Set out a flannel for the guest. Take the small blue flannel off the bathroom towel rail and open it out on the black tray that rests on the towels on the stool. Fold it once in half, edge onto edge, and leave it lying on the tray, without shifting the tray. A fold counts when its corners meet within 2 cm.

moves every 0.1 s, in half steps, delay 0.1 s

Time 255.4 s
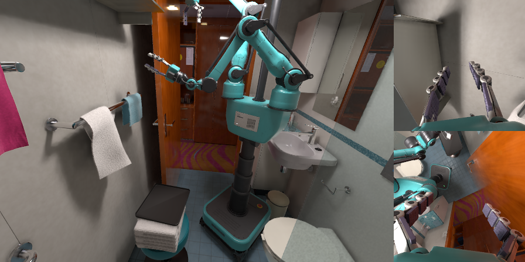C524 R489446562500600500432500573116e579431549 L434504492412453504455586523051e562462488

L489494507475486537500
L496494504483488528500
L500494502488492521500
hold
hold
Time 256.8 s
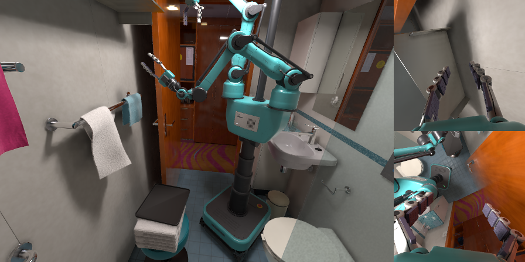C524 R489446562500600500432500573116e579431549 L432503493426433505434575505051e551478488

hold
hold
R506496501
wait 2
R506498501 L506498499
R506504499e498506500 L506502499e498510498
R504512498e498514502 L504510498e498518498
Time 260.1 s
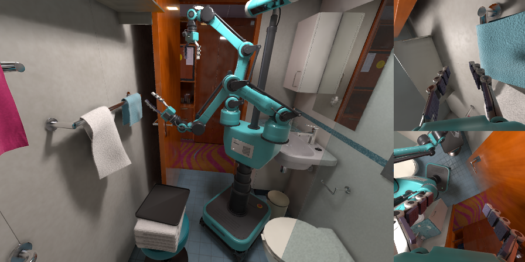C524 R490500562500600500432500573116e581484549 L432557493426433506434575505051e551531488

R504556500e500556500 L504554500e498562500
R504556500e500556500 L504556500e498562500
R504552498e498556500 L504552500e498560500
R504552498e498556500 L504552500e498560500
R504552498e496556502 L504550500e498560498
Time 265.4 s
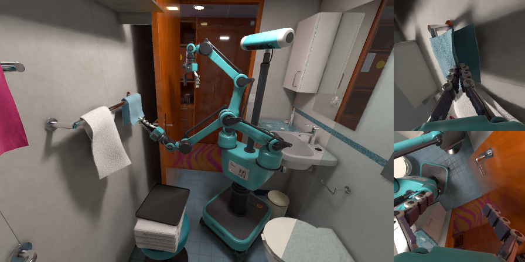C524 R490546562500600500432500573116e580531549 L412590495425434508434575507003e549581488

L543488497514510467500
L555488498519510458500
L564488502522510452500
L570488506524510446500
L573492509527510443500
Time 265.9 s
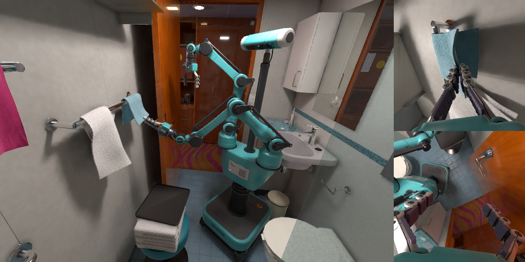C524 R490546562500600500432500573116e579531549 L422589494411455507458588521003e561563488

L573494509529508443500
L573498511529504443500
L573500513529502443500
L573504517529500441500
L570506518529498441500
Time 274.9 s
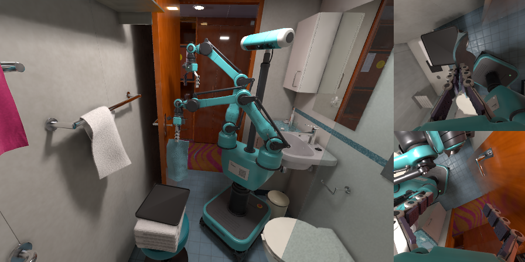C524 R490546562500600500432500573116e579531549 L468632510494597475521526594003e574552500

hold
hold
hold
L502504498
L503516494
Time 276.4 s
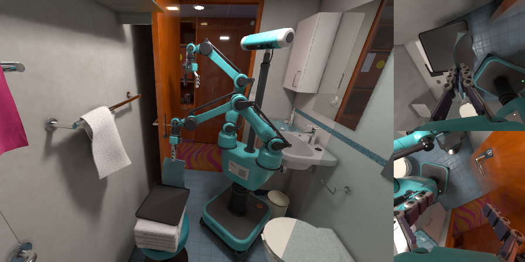C524 R490546562500600500432500573116e579531549 L463659486492597477521524595003e566557493

L481562391502500502500
L481562391
L481562391502500502500
L481564391
L481564391502500502500
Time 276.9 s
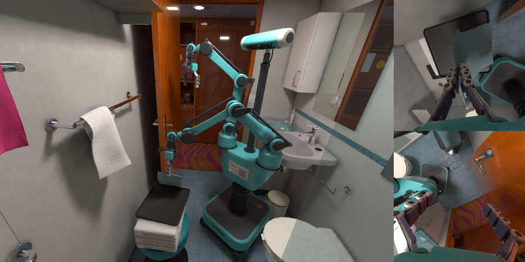C524 R490546562500600500432500573116e579531549 L459671466492597479521523595003e559565483

L480566393
L480568393502500502500
L482572395
L482574399502498502500
L483576403502498504500
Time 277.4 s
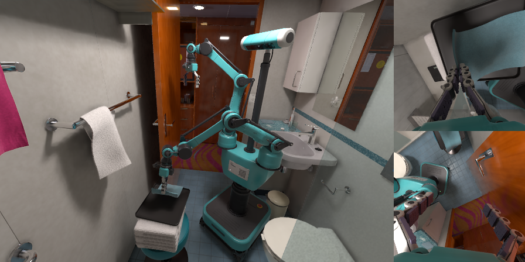C524 R490546562500600500432500573116e580531549 L454686443491598480521522595003e552578472

L484572412
L487566422502500502500
L489558438
L492548451
L496538463500500502500
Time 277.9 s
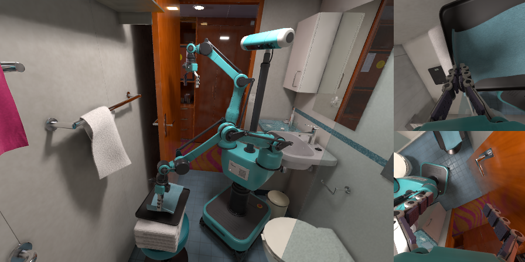C524 R490546562500600500432500573116e580531549 L450703425490598481521520596003e547594463

L497526473
hold
L501504494
hold
hold
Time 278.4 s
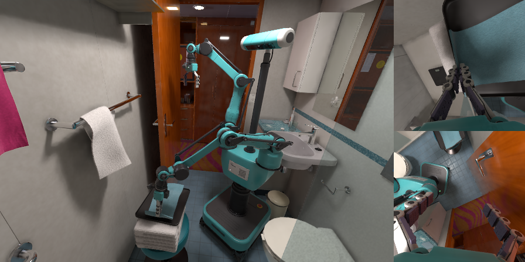C524 R490546562500600500432500573116e580531549 L449708420489598481521521596003e547601460

hold
hold
hold
L500496502
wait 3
L502496500500500500532
hold
hold
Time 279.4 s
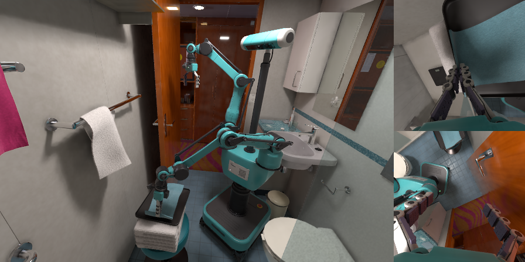C524 R490546562500600500432500573116e579531549 L449708421489598481521521596003e546601461

hold
hold
hold
L502496498
L499496490498500502500
L498494480496500502500
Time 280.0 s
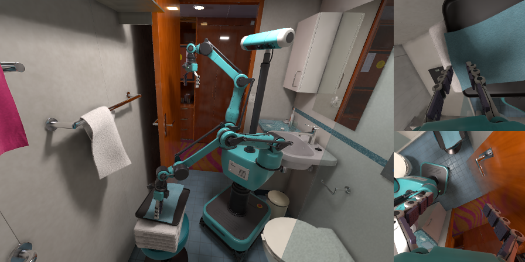C524 R490546562500600500432500573116e579531549 L449708421489598481521521596035e546601461

L494484465490500503500
L493472455485500504500
L493454457485500504500
L497436471488500503500
L502418502
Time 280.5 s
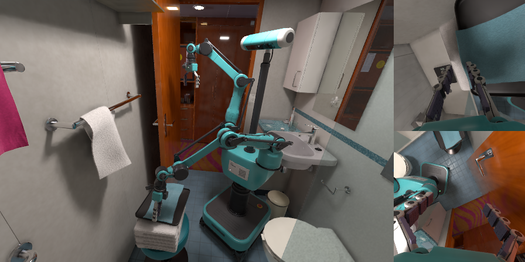C524 R490546562500600500432500573116e579531549 L448704414488596474520528594035e547600460

L507408539
L513418582496500502500
L515436616496500500500
L516460639494498499500
L517476647492498499500
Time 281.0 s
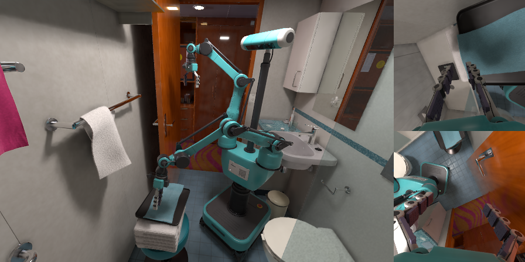C524 R490546562500600500432500573116e579531549 L449690420487595471520531593035e550586466

L519492649490498499500
L521502649490500499500
L521512649490500499500
L523518650490498497500
L525528646488498497500
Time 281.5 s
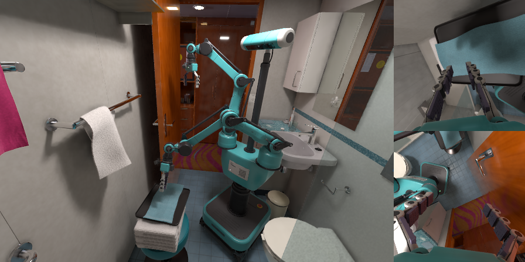C524 R490546562500600500431500573116e579531549 L452687454487592464520538590035e551578482

L528538642488498497500
L528548636490498499500
L529552628490498499500
L527550610
L524544589496500500500
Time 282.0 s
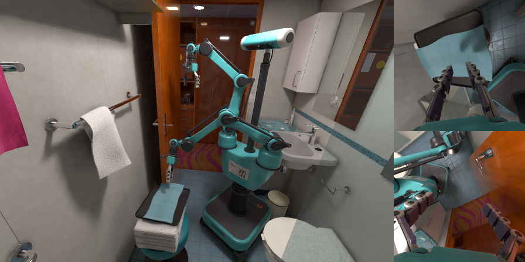C524 R490546562500600500432500573116e579531549 L457695481489590457519544588035e549583498

L519534563
L513522542
L509510523
hold
hold
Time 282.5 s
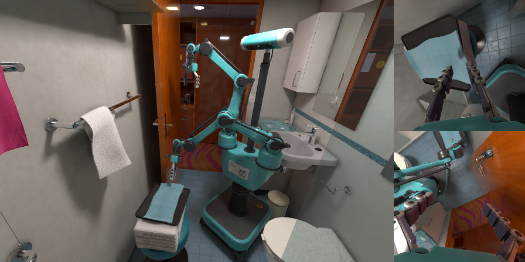C524 R490546562500600500432500573116e580531549 L461703496489588454519547586035e548589506

hold
hold
L500502502500496500523
L500510504500492500500
L499522506500486500500
L499528506500484500500
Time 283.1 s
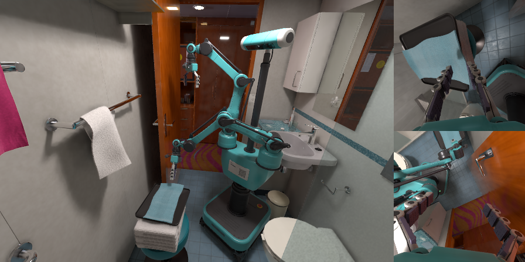C524 R490546562500600500432500573116e580531549 L461704497491588454517547587044e548590506

L500532504500486500500
L500532500
L500530496
L501528492
L502520486
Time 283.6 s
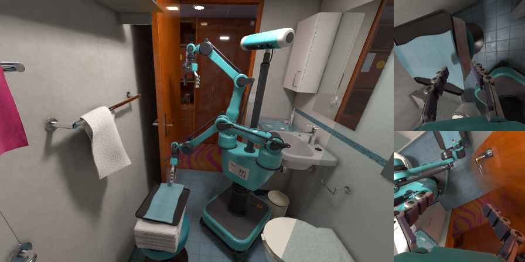C524 R490546562500600500432500573116e580531549 L460711498494588454510547588058e546598507

L501514478
L499506472
L498500470
L498494468
L498490470
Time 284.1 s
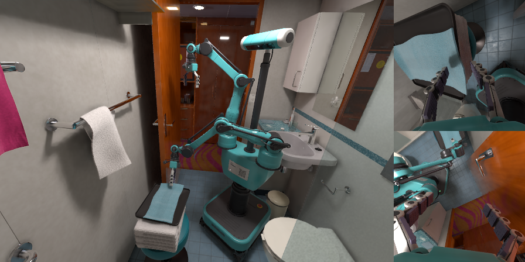C524 R490546562500600500432500573116e580531549 L460715493494588454510547588058e545600505

L499482476
L500474484
L501472490
L501474494
L500480496
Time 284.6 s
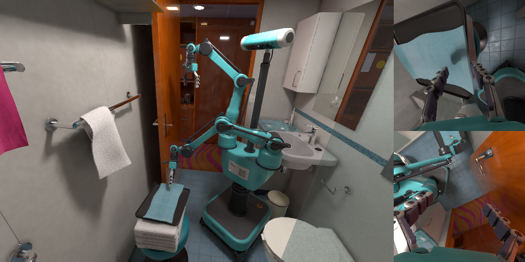C524 R490546562500600500432500573116e580531549 L459712489494589454510546588058e545597502

hold
L502494498
hold
hold
L502500498500500500460
L502502498500500500460
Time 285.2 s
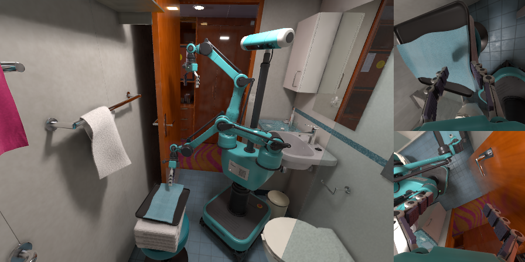C524 R490546562500600500432500573116e580531549 L459710488494588454510547588058e545596502

L502504496500500500460
L500502496500500500460
L501494492500500500477
L502486486
L501472474
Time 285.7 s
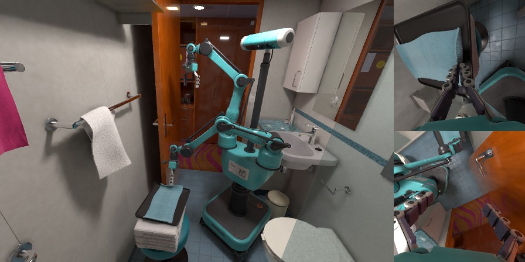C524 R490546562500600500432500573116e580531549 L459710487495588454511547588003e545597502

L501460460504500500500
L497444441508502501500
L497432425514502500500
L494422415518504500500
L491418406522504501500
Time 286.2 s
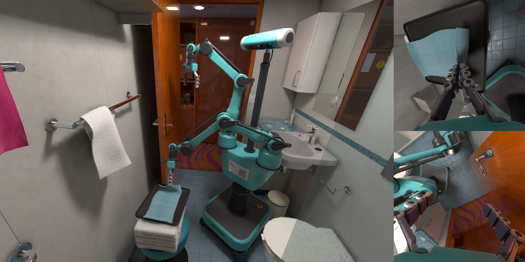C524 R490546562500600500432500573116e580531549 L458701477495591458511542590003e547589496

L488420400526504501500
L486428394528504501500
L485446387530506502500
L484466383530506502500
L482494381528506503500
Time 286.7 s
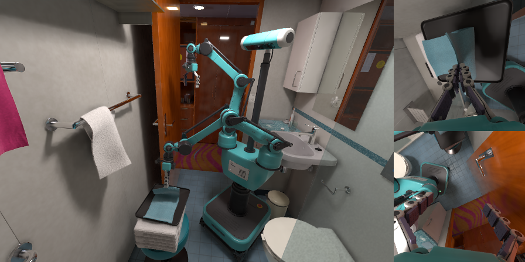C524 R490546562500600500432500573116e579531549 L456688458494596474514526595003e551578481

L482520383526504503500
L485544391522504503500
L487558402516502502500
L491564420510502501500
L493560439
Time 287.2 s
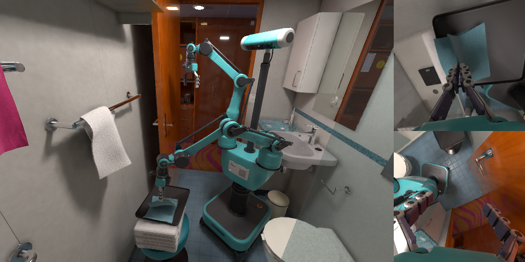C524 R490546562500600500432500573116e579531549 L451694433492599493517508598003e549588464

L495552455
L496544467
L499534476
L500524484
L501512492
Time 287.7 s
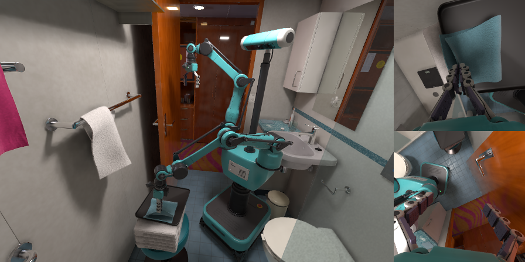C524 R490546562500600500432500573116e579531549 L450704424492600494517507598003e547600459

L500504496
hold
hold
hold
L500496498
L499498494
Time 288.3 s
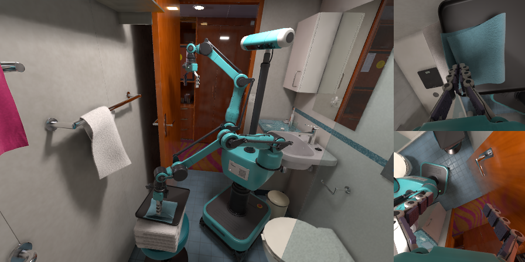C524 R490546562500600500432500573116e579531549 L450706423492600494517507598003e547603458

L497498492
L497498492
L497498494
hold
hold
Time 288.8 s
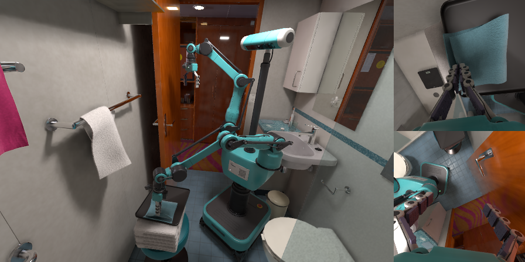C524 R490546562500600500432500573116e579531549 L449707422492600494517507598003e547605458

hold
L502490500500496502500
L500484500500492504500
L498484500501484508500
L494490499503478510500
L494500497503478510500
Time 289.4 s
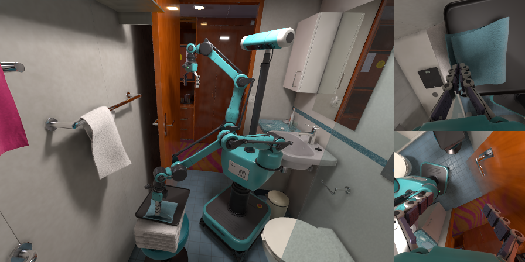C524 R490546562500600500432500573116e579531549 L448705422491599493513508599003e547603458

L496506498501482508500
L498506498
hold
hold
hold
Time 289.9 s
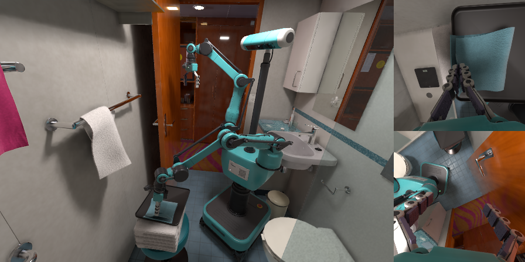C524 R490546562500600500432500573116e579531549 L447706421486599493502507600003e547602458

L502498500502500500532
hold
L502496498
hold
hold
hold
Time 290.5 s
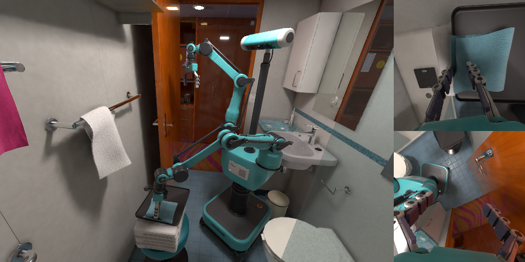C524 R490546562500600500432500573116e579531549 L447707421486599494502507600035e547603457

hold
L501496492496500502500
L502494482494500501500
L502488468490500501500
L501476456486500500500
L501460458486500500500
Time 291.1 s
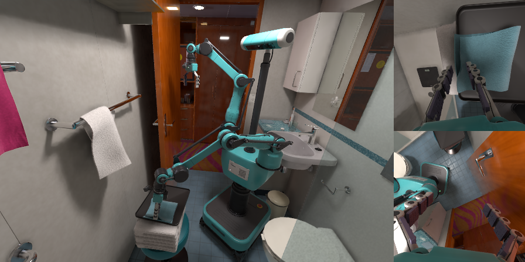C524 R490546562500600500432500573116e579531549 L447706418486599490502510599035e547602457

L502444468488500501500
L501428490492500501500
L503418512
L507416543502500500500
L512420568506500501500
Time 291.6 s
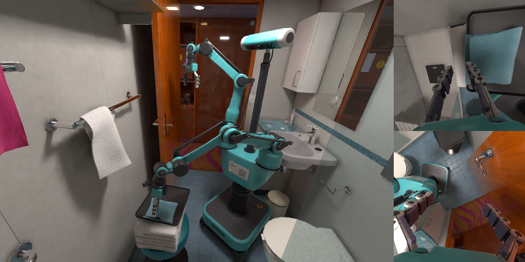C524 R490546562500600500432500573116e579531549 L447695414486598484502517599035e549595457

L518430589512500499500
L519442599514500500500
L519456595514500500500
L516466582
L515476564506500499500
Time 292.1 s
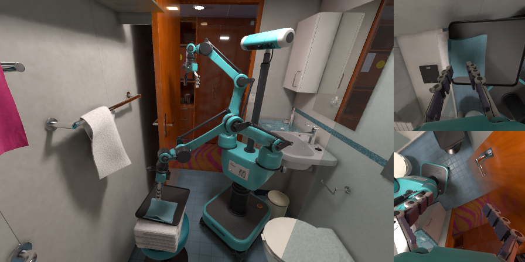C524 R490546562500600500432500573116e579531549 L450681433486599491502509600035e553580464

L511482544
hold
L505494511502500500500
hold
hold
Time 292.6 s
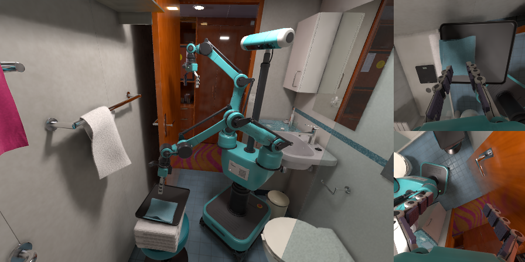C524 R490546562500600500431500573116e579531549 L451679440486599493502507600035e554575467

hold
L501502494
L499510490
L496524481498502500500
L495538475496506498500
L492556467495514495500
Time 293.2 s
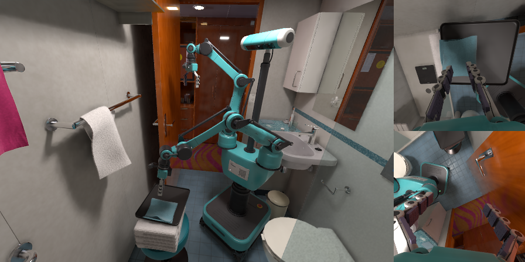C524 R490546562500600500432500573116e579531549 L451682438486599493502507600035e554577467

L490572463491518493500
L490584463491522493500
L492588467491520493500
L495582473493514495500
L498570482494508497500
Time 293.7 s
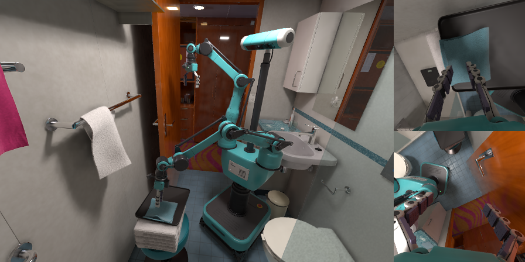C524 R490546562500600500432500573116e579531549 L449698431490599489516512598035e548591464

L499554488
L501542494
L500534496
L502530498
L502524498
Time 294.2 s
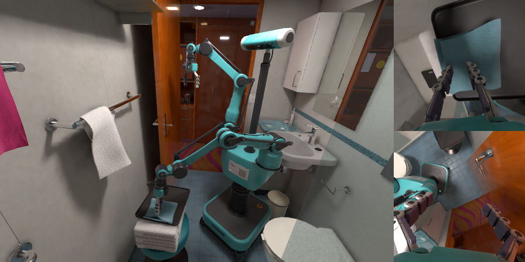C524 R490546562500600500432500573116e580531549 L448709429491599487518514597035e546602462

L502518498
L500510498
hold
L502498500
hold
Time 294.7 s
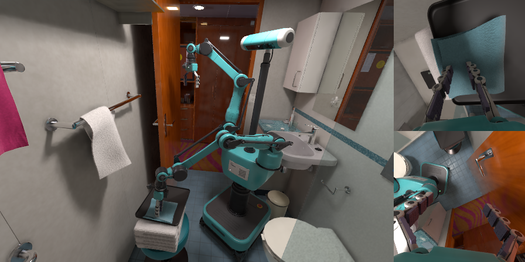C524 R490546562500600500432500573116e580531549 L448713428491599487518514597035e545606462

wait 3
L502490500
L502480500
L502462502
L504444504
L505422513
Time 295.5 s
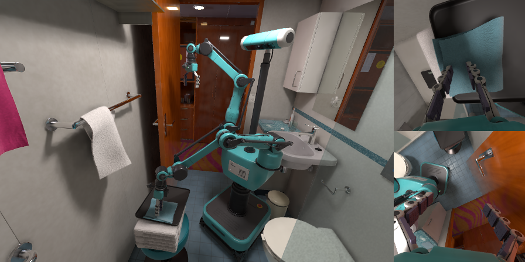C524 R490546562500600500432500573116e579531549 L448711428490599487518514597035e545604462

L508406521
L510396535
L513394546
L515400558
L519408565
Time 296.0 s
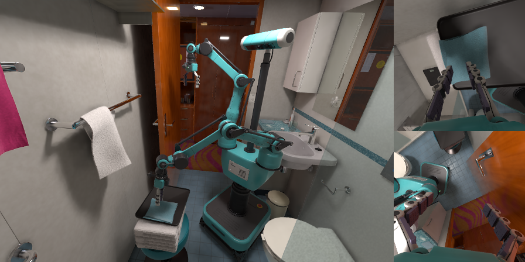C524 R490546562500600500432500573116e579531549 L449693434490599487518514597035e549588465

L519424563
L516440556
L513458542
L509472529
L506484515
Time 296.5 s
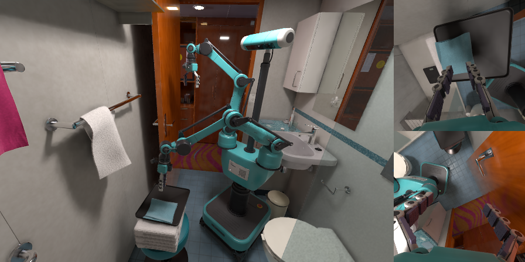C524 R490546562500600500432500573116e579531549 L452678446490599487518514597035e554575472

hold
hold
hold
hold
hold
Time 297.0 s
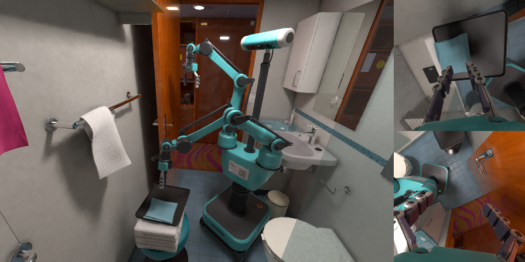C524 R490546562500600500432500573116e579531549 L453676447490599487518514597035e554573473

hold
hold
hold
L502496500
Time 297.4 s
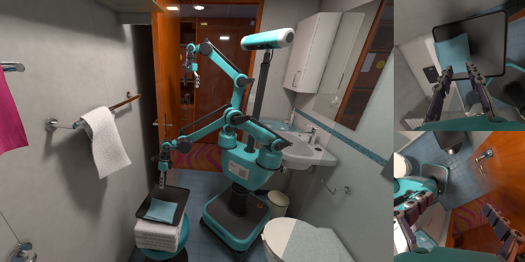C524 R490546562500600500432500573116e579531549 L453676447490599487518514597035e554574473

done
